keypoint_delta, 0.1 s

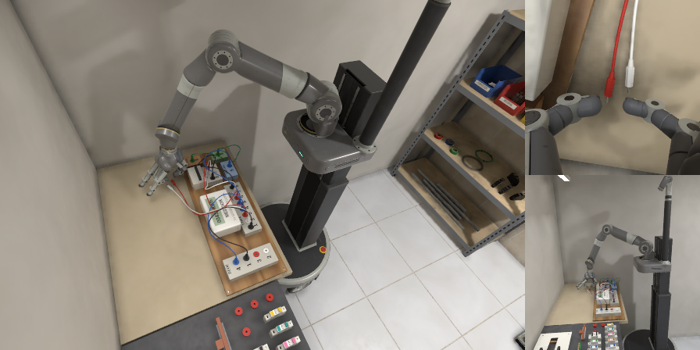R -304 1060 831, -9 100 -4, -70 -9 -71, 25, tips 0 -25 158, 30 125 156, 0 23 160, -30 125 157. Base. Camera 1952, 8 76 64, 99 -11 0

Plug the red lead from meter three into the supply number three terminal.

R501516502503501503497500497t500499500m500501500r500500499 B500500500
